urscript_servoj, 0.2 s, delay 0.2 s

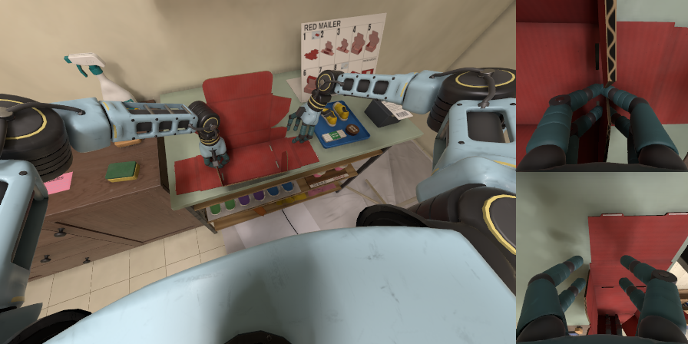R joints 88 57 -112 79 -65 60 14, 514 -278 44, 1 31 -95, -100 4 1, 50, tips 19 -33 131, 19 33 131, -19 33 131, -19 -33 131. L joints 96 6 -125 76 -76 60 153, 488 47 17, 1 0 -100, 3 100 0, 0, tips 19 3 130, 19 -7 130, -19 -5 131, -19 9 131. Torso joints 701. Base. Head -17 61. Camera 114 21 571, 46 -17 -87, -30 -95 3
servoj([1.5437, 0.9968, -1.9631, 1.3769, -1.1366, 1.0553, 0.2411]) # right
rq_move(142) # right
set_thumb([0.019, -0.033, 0.131]) # right
set_index([0.019, 0.033, 0.131]) # right
set_middle([-0.019, 0.033, 0.131]) # right
set_ring([-0.019, -0.033, 0.131]) # right
servoj([1.6743, 0.1006, -2.1792, 1.3297, -1.3194, 1.0487, 2.6727]) # left
rq_move(255) # left
set_thumb([0.019, 0.003, 0.130]) # left
set_index([0.019, -0.007, 0.130]) # left
set_middle([-0.019, -0.005, 0.131]) # left
set_ring([-0.019, 0.009, 0.131]) # left
set_torso([0.701])
set_base([0.000, 0.000, 0.0000])
set_head([-0.3049, 1.0710])

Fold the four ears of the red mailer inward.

servoj([1.5221, 0.9321, -1.9732, 1.3501, -1.1368, 1.0167, 0.2715]) # right
rq_move(141) # right
set_middle([-0.019, 0.033, 0.132]) # right
servoj([1.6468, 0.0908, -2.1842, 1.3004, -1.3177, 1.0426, 2.6560]) # left
set_thumb([0.019, -0.011, 0.122]) # left
set_index([0.019, 0.014, 0.118]) # left
set_middle([-0.019, 0.017, 0.118]) # left
set_ring([-0.019, -0.014, 0.118]) # left
set_base([0.000, 0.000, 0.0002])
set_head([-0.3023, 1.0695])
